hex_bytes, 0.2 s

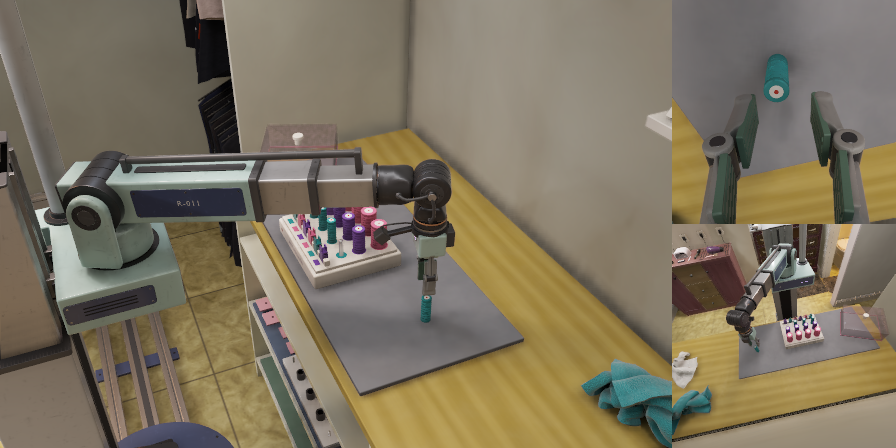R 153 883 1070, 0 100 1, -11 -1 99, 37. Base. Camera 1854, -2 57 82, 100 3 0

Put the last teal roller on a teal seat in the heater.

7F27FA81C8008008009D3800800800
